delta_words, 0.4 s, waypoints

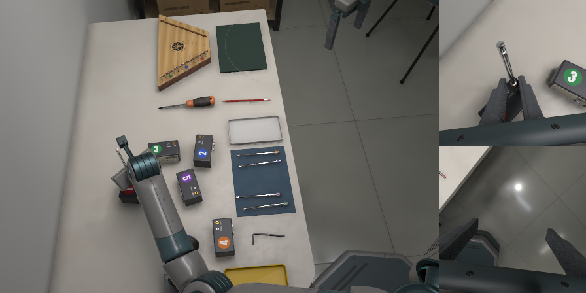R 362 913 944, 0 100 0, 77 0 64, 128. L -328 1057 542, -41 82 41, 71 0 71, 22. Camera 1126, -4 86 51, 100 4 0

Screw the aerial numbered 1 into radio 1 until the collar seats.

R right 0 tipaway 0 L right 1 up 3 away 4 ccw 47
